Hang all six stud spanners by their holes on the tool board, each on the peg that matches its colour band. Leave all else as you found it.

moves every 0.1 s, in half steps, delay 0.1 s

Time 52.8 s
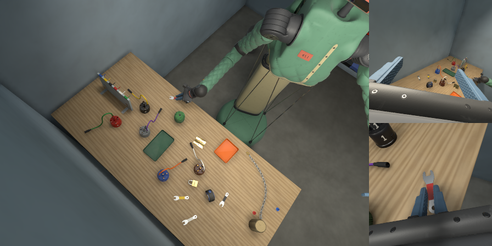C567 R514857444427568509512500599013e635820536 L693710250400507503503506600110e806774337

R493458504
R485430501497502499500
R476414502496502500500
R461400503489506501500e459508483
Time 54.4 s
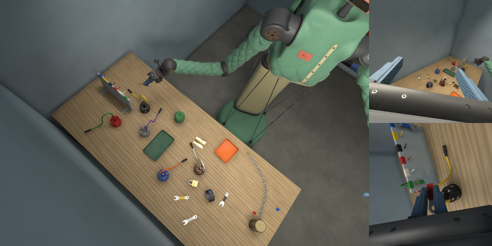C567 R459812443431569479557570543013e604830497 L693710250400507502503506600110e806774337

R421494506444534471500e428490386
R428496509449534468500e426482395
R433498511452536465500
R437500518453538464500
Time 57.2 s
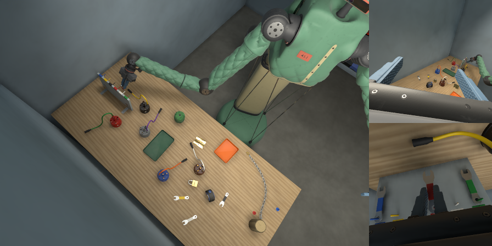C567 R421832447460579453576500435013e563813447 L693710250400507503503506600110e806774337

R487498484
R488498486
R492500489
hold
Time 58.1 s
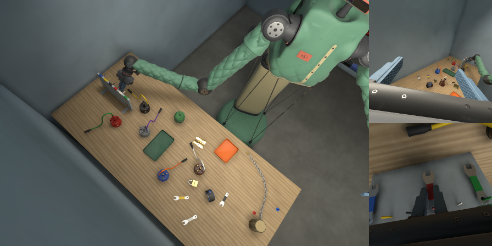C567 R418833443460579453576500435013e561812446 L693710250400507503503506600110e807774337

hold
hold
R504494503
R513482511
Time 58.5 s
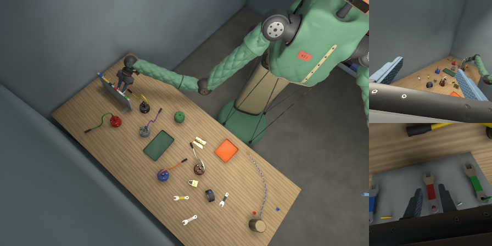C567 R418833443460579453576500435033e561812446 L693710250400507503503506600110e806774337

R523464522e508504494
R537444528501498502500e513506495
R549426524502496504500e519510497
R561416499504490507500e529514491
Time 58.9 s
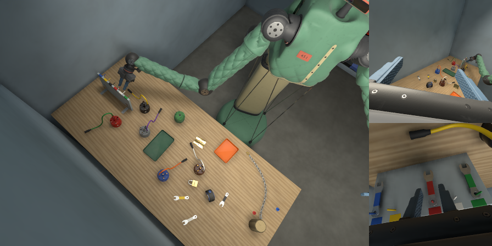C567 R422827446460579453576500435033e563813445 L693710250400507503503506600110e807774337

R571416467506482511500e539518484
R582434433508474516500e556526482
R587458417511468521500e569534486
R592474405513462525500e581538491
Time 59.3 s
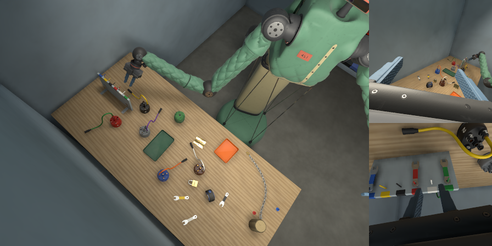C567 R435812441459578452582509444033e571817444 L693710250400507503503506600110e806774337

R594480404515460528500e583538499
R594484404513460529500e586536504
R593488407512460530500e583532510
R592490405512460532500e582528513
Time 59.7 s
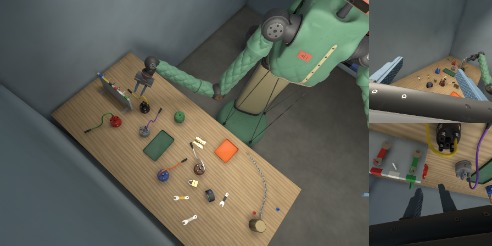C567 R454808421458575450590530469033e588825444 L693710250400507503503506600110e806774337

R591492406514462531500e576526516
R593494403514462531500e574524520
R592494405514462531500e569520522
R592496405514462531500e563516525
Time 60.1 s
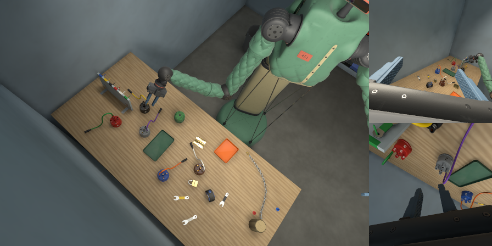C567 R473806402456571446586552498033e604831448 L693710250400507503503506600110e806774337

R592496408514464531500e554512525
R592498408516464530500e546510527
R591498406517464532500e538508525
R592498405519464531500e530506522
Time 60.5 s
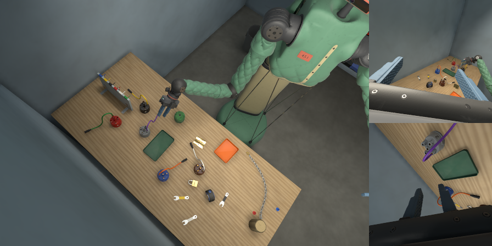C567 R492805382455568442569568525033e616834454 L693710250400507503503506600110e806774337

R591498406519464531500e522506520
R590500409520464530500e511504517
R588500410520464530500e502502512
R592500408520464530500e496500509
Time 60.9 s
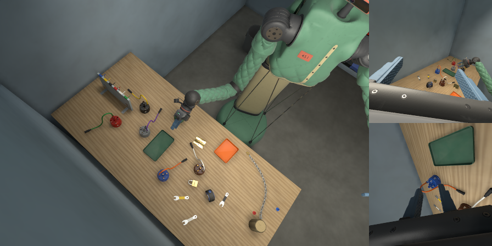C567 R511806363455566441544575550033e622835460 L693710250400507503503506600110e806774337

R590500409520466528500e489498501
R590502409520466528500e484498495
R592502408522464529500e477496487
R590504409521464527500e474496480
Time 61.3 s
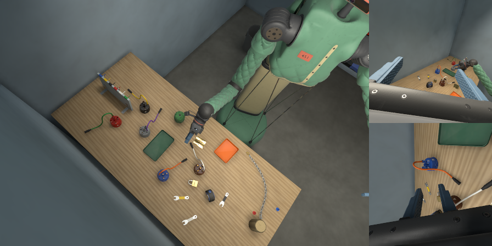C567 R530806343455566440513572569033e621835462 L693710250400507503503506600110e806774337

R592502408520464528500e470494473
R590504409520466528500e469494467
R590502409520466530500e467490459
R592504408520464530500e466488450
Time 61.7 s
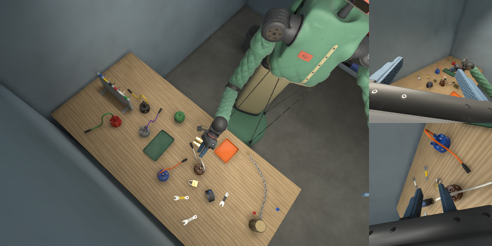C567 R549807324456566439481560578033e615834458 L693710250400507503503506600110e806774337

R592506408519464531500e469488446
R590512409518466529500e470486444
R590514409519466531500e471482436
R590520409519464531500e474480434
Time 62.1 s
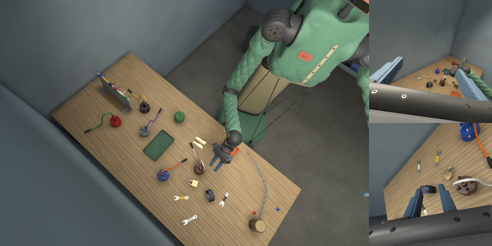C567 R568809304457566438451540577033e609832449 L693710250400507503503506600110e806774337

R587526413517466532500e479480434
R583540417516468530500e483480439
R577556423515470528500e488482443
R559582437512474523500e494488460
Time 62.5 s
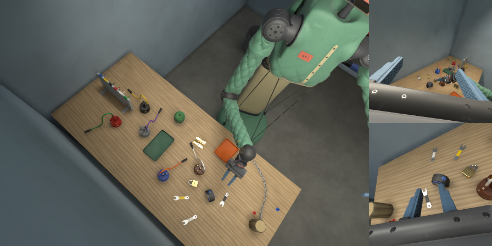C567 R586815286456564437427516567033e605828438 L693710250400507503503506600110e806774337

R538598457509480518500e499494478
R522598473506488511500e504496486
R510586481503492505500e507498487
R502568487
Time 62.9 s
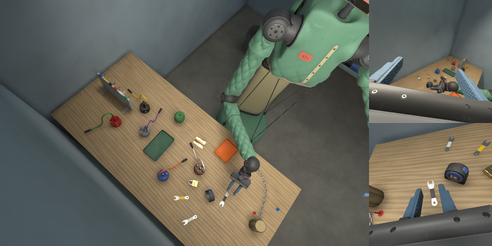C567 R595834275457563435417500556033e604827434 L693710250400507503503506600110e807774337

R499548494
R498522496
R498506501
hold
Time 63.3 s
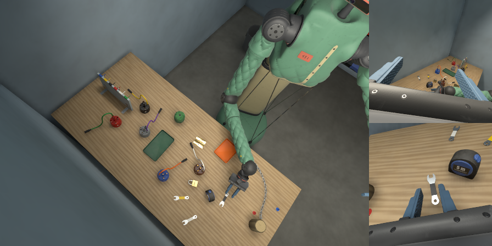C567 R596845273457563435416500554033e605827434 L693710250400507503503506600110e807774337

hold
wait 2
R495498503
hold
hold
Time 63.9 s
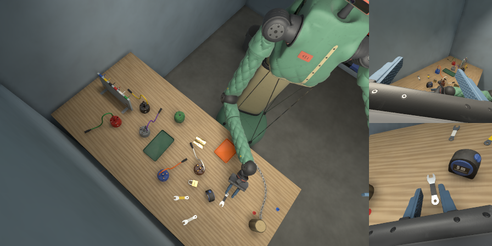C567 R596845273457563435416500554033e605827434 L693710250400507503503506600110e807774337

R499498503
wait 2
R494510497
R490528490
R488538486
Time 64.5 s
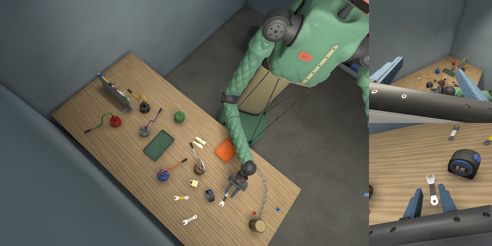C567 R595846272457563435416500554033e605827434 L693710250400507503503506600110e807774337

R488538486
R489530488
R491524491
R495516496e508496482
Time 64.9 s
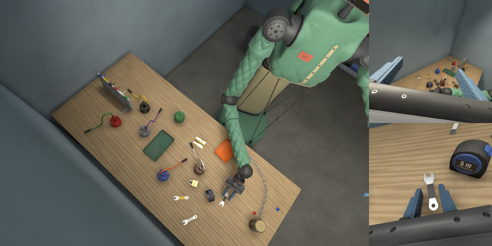C567 R593854269457563435416500555033e604826431 L693710250400507503503506600110e807774337

R497510499e509496484
R498504501e506496486
R498502501500500500467e503496485
hold
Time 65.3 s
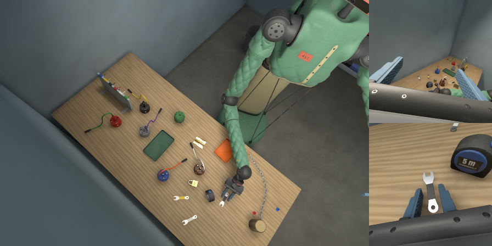C567 R592856268457562435416500555033e605826431 L693710250400507503503506600110e807774337

hold
R496502502502500499500
hold
hold
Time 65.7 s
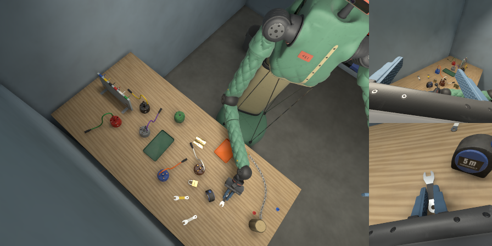C567 R593856268458563435416500554013e605826430 L693710250400507503503506600110e806774337

hold
hold
R495478503
R495452503
R495418503499500498500
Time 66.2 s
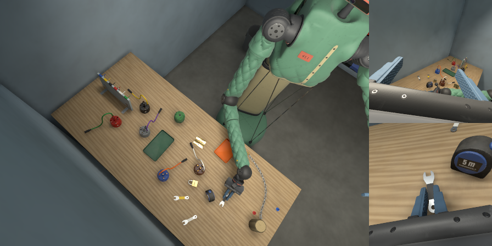C567 R592854268458563435416500554013e605826430 L693710250400507503503506600110e806774337

R497400506498502496500e496492480
R493380508495508491500e505492475
R492370511493512488500e513490468
R484364517491518482500e514490467
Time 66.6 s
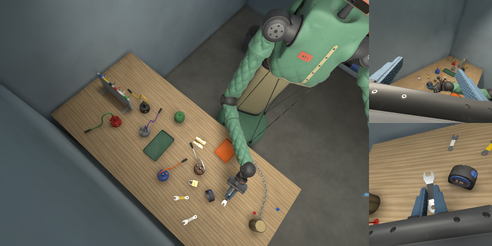C567 R591833269458563435418505557013e603825429 L693710250400507503503506600110e807774337

R475368529488524477500e518494470
R452386550486528474500e518500486
R434408572485530472500e516506505
R416428590484532470500e512510523
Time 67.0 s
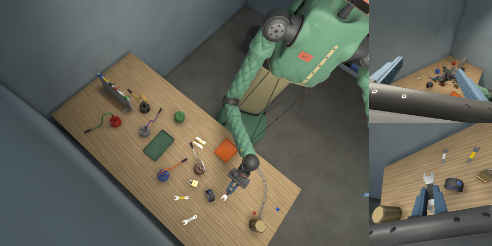C567 R585809276458565436430522568013e606825426 L693710250400507503503506600110e807774337

R411444597484532470500e513512529
R408460599485532472500e513512534
R405470603485532472500e516512534
R406478600483532473500e516512534
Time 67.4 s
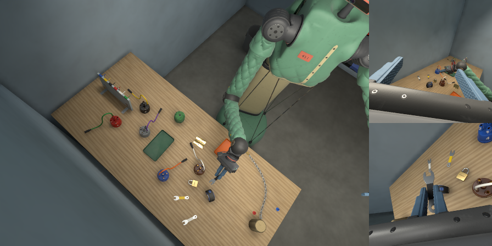C567 R567798295459567438454543577013e609828434 L693710250400507503503506600110e807774337

R405482603482534471500e517512532
R403486604480534472500e518512529
R402488605481534474500e518510525
R400490606481534474500e516508521
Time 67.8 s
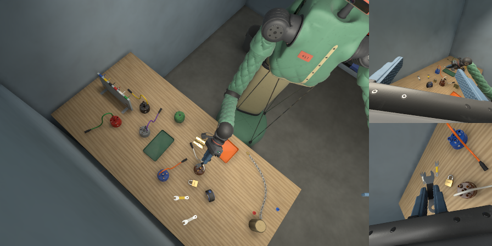C567 R548795316458567439482560578013e612831443 L693710250400507503503506600110e807774337

R403490604481532474500e514504513
R405492603481532474500e514502509
R407494602481532474500e510502502
R403494604481532474500e503500496
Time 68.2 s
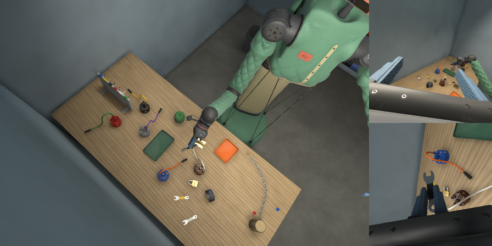C567 R529793337457567439511571570013e616832448 L693710250400507503503506600110e806774337

R405496603481532474500e497498490
R404494601481532474500e492496484
R404496601481532474500e484494479
R402496605481534474500e476492476
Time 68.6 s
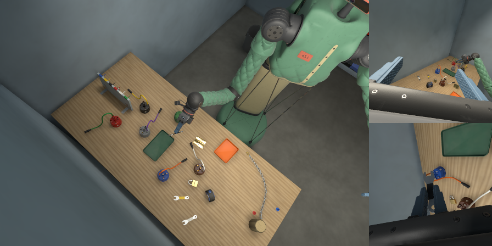C567 R509792357457567440539574554013e616832447 L693710250400507503503506600110e806774337

R405498603483532473500e469490476
R406498604485532472500e458486472
R404498605485532472500e451484472
R403500606485534472500e444482471
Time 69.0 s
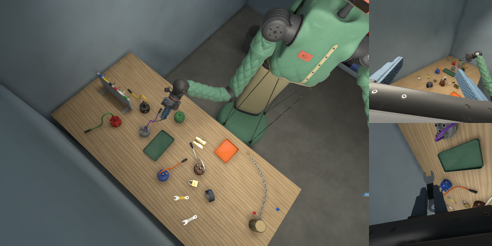C567 R490792378457568441564569534013e610831444 L693710250400507503503506600110e806774337

R406502604487534471500e438480474
R404502605488534470500e428476475
R406502604488534470500e423472480
R406502604489534472500e421470483
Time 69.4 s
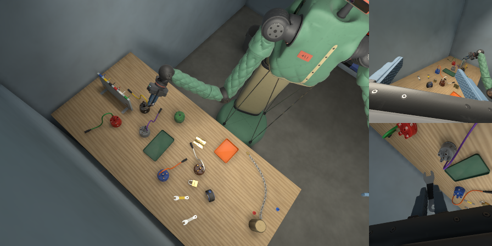C567 R471793399458572444582556510013e598827439 L693710250400507502503506600110e806774337

R406502604489536472500e418466487
R408504604491536471500e417464492
R408506604491536471500e413460499
R410508603492536472500e414458505
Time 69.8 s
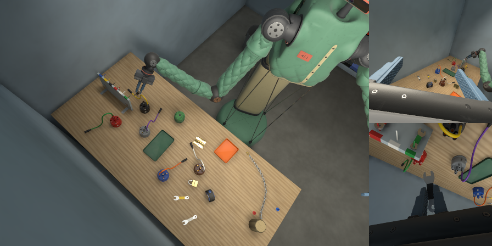C567 R451795420460576449591537484013e581820437 L693710250400507502503506600110e807774337

R411510604492536472500e414456509
R409514605491538475500e416454513
R411518602491538475500e421454517
R412528599492536477500e425454524
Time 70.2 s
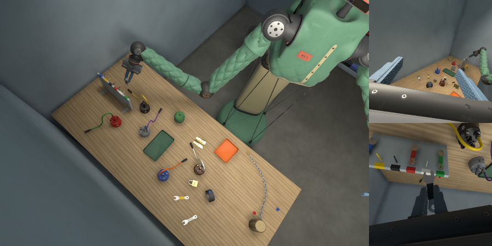C567 R432798442463580453589517459013e563811439 L693710250400507502503506600110e807774337

R419542591494532480500e435460528
R439574569494526485500e464478522
R461600541496522488500e490496512
R480604513497514495500e508508502
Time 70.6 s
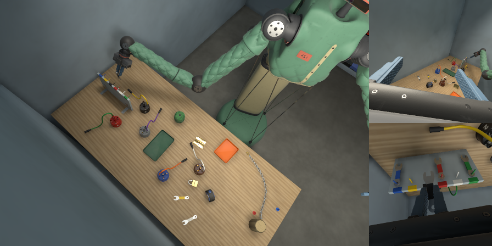C567 R417811458465583456580502441013e550803445 L693709250400507502503507600110e807774337

R487592498499508498500e512508501
R492572493e509508500
R494550494
R498524496
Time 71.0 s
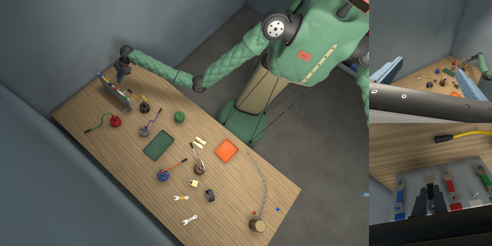C567 R414828458465583457577500436013e551805446 L693710250400507503503506600110e807774337

hold
R503496501500500500500
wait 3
R503494501
R506494499
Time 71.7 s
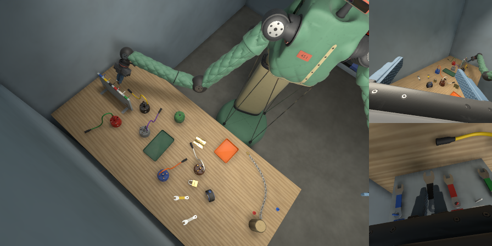C567 R414831457465583457577500436013e552805446 L693710250400507503503506600110e806774337

hold
hold
hold
R496500497
R491502491
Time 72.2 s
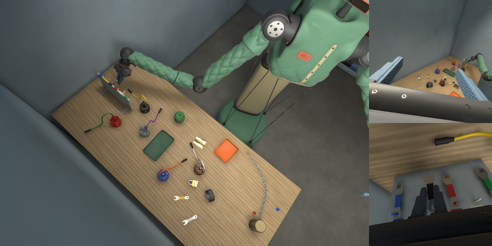C567 R414831457465583457577500436013e552806446 L693710250400507503503506600110e806774337

R488502486
R489500483
R489498483
R487496484
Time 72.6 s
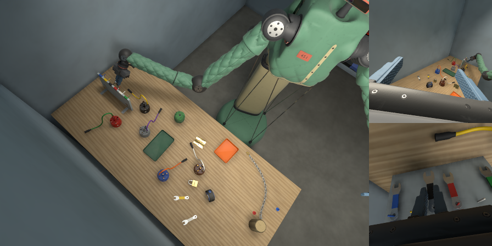C567 R411832454465583457577500436013e551804446 L693710250400507503503506600110e807774337

R488498486
R492500489
hold
hold
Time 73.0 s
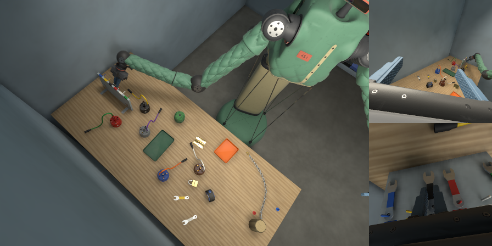C567 R409833451465583457577500436013e549803445 L693710250400507503503506600110e807774337

R503496501
hold
R503496501500500500520
hold
hold
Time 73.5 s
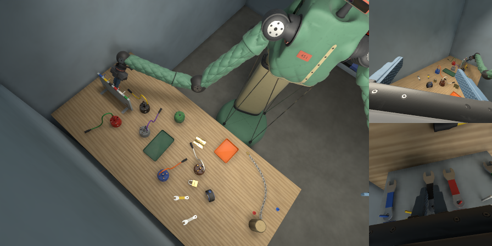C567 R408833450465583457577500436015e549803445 L693710250400507503503506600110e807774337

hold
R504494503
R511480512
R522462520
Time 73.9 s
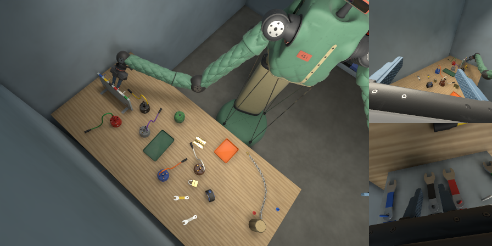C567 R409832451465583457577500436033e549803445 L693710250400507503503506600110e807774337

R534438525e510506490
R546424518501496502500e517508484
R553414485504490507500e524512473
R558420444507486510500e537516462
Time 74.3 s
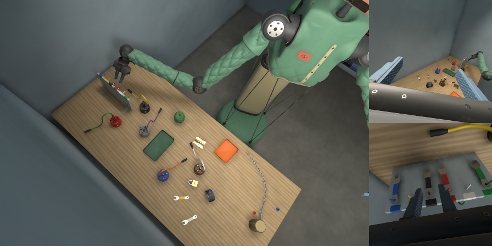C567 R416820455464583457578501437033e552805444 L693709250400507503503506600110e807774337

R563440410510478515500e553524456
R566460394510472519500
R569476384510468524500
R570482381511468526500
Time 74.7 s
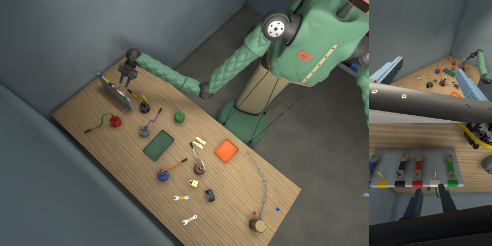C567 R428809436461582457586515451033e562810437 L693710250400507503503506600110e806774337

R569486384512468527500e577536475
R570488381513466529500e578532476
R569488384513466529500e575530483
R569490384513468529500e572528491
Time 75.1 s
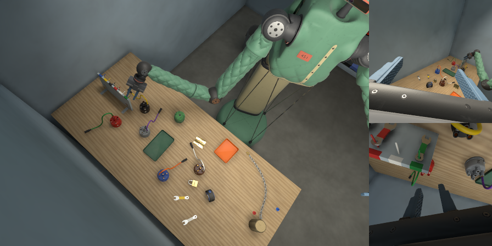C567 R442807412456578456590536474033e578817433 L693710250400507503503506600110e806774337

R568492385513470529500e568526496
R568494382516470530500e565522499
R567494387516470530500e557518501
R569494386518470529500e550516500
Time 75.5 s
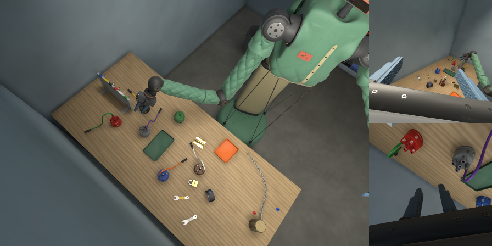C567 R456806388450573454583556498033e592823432 L693710250400507503503506600110e807774337

R567496387520472528500e541514501
R566496386521472527500e534510500
R565498388521472527500e524506498
R567498387522472524500e520502494
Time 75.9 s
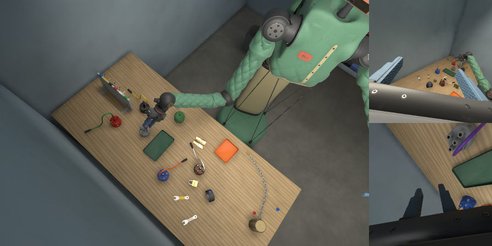C567 R470805364445570454568569523033e601826433 L693710250400507503503506600110e807774337

R567498387524474524500e510500490
R567498387526474523500e501494486
R569502386529472521500e496492480
R567500387529472521500e489488472
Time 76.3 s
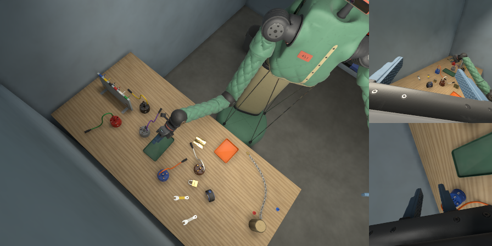C567 R484806340441568456549573548033e605827433 L693710250400507503503506600110e807774337

R566500390528472519500e486486465
R569502386529472516500e482482458
R568502389531472515500e481476451
R568502389531472515500e480472445
